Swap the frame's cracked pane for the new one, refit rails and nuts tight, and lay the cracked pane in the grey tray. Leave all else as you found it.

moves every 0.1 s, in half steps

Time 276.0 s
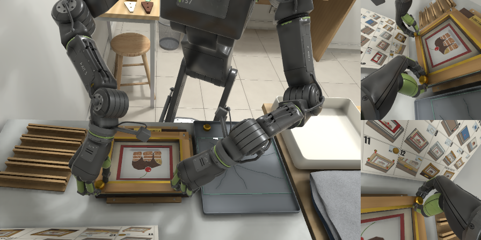C548 R457648323500600500455500411018t519530625i524563625m506564625r490540565l478539560e430584412 L513647326500600499597501525019t515469624i524434625m506436625r490460566l479461560e593614377

Rt498513495i499493498m500495497r500500499l501501499 L500500498500500498500t501482494i498511497m499508496r500500497l500500498
R494504501498512500500t499526489i498487495m499489494r500500497l501500497 L500500500500514498500t502477491i498515496m499509496
R494504503498554500500t500530487i498487494m499488494l501500497 L500500502500552498500t502474489i498516495m500509496r500500497l501500497
R494504501500590502500t501530487i498486495m499487495r500500497l501500497 L498500502500590498500t502472488i497518494m500510496r500500497
R492504502500598502500t503530487i498486495m500486494r500500497l501500497e593504453 L498502502502598498500t501470486i497520493m500512495r500500497l501499497
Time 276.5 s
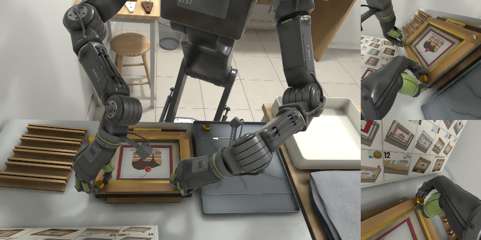C548 R457648323501600500427501432014t515532623i523559624m505563624r490540562l479539556e438586408 L513647325500600499599500489015t518467624i524435625m506438624r490460562l479461557e589609371

R493504504500594502500r500500497e601496456 L499500504502592498500m500511495r500500497
R493504505500576502500t508529487i498490495r500500497l500500498 L499500504500572498500t499472487i497519493m500510495r500500497l500500498
R493504507498540502500t509527489i498492497m499488495r500501497l500500498 L499500506500538500500t498474489i496518494m500509496l500500498
Rt510525490i498494497m499488495l500501498 L501500506500512498500t496476490i497516495m500507497r500499497l500500498
Rt510524491m499487495r499501498 Lt495477490i497515495m501506497l500499498
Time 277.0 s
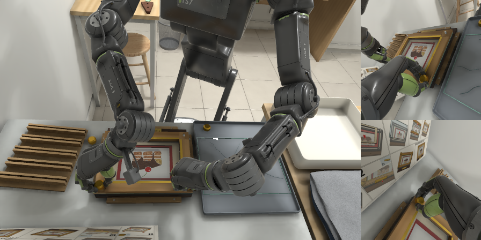C548 R457648323500600499403500476014t513532623i524559624m507564624r491541558l479540552e454585401 L512647325499600500581500442014t520466624i524435626m505439624r491459558l479460553e578603364

Rt510523491r499501499l500501499 Lt494479491m501505497
Rt505513496i499495499m499493498 Lt496488496i499508498m501503499
Rt499501500i500499500m500499500r501500501l500499500 Lt500499500i500501500m500501500r500500501l500501501
Rt498498500i500501500m500502500l500499501 Lt501502500i500498500m500498500
R495504507t499496500i500504500m500504500 Lt501503500i500496500m500496500
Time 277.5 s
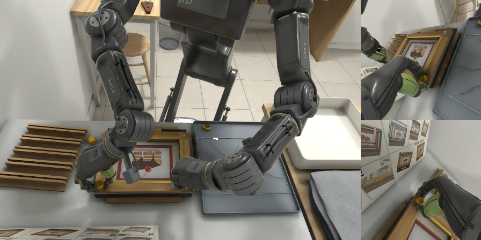C548 R456648323500600499403500476018t514530624i524560625m507566625r491541558l479539552e454585401 L512647325500600500581500441018t520469624i524434625m505438624r491459558l479460553e578602364

R495504507500502500500t499493500i500508500m500507500r500499502l501500502 Lt499508500i500493500m500492500r500500502l500500502
R497504505t500492500i500510500r499500503l500500503 Lt497508500i500492500m501491501r500501504l501501502
Rt500492501i499510501m499501501r499499503l500499503 Lt496505500r500501504l500501505
Rt499492502i500505501l500499503 Lt497502500i500494500m501499500r499500504
R500502502498482500500t499492502i500500501r500500502 L498500502500482500500t498501500m501501500r499499503
